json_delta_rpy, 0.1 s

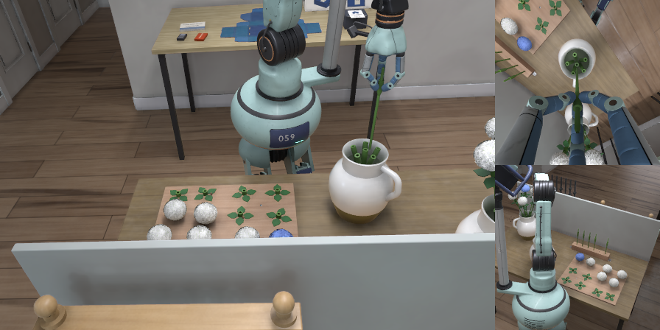R 383 114 431, 1 1 -100, -1 100 1, 7, tips 0 -12 145, 10 6 146, -11 6 146. Base. Camera 1179 -424 930, -76 18 -63, 28 96 -6

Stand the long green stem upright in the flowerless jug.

{"arm": {"position": {"x": -1.6, "y": -1.5, "z": -0.4}, "grip": 0.00}}
